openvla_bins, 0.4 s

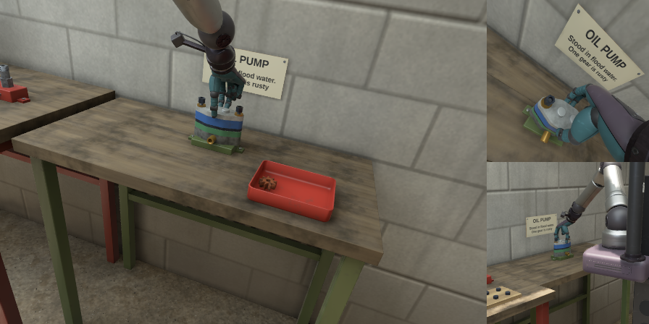R -65 -143 837, -14 87 47, 30 -42 86, 53, tips 15 13 124, 24 80 125, 6 81 125, -10 42 56, -22 42 51. Base. Camera 389, 14 -87 -47

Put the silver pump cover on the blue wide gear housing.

128 129 128 128 128 128 168 127 106 131 129 142 129 128 142 130 128 128 129 128 128 128 128 128 128
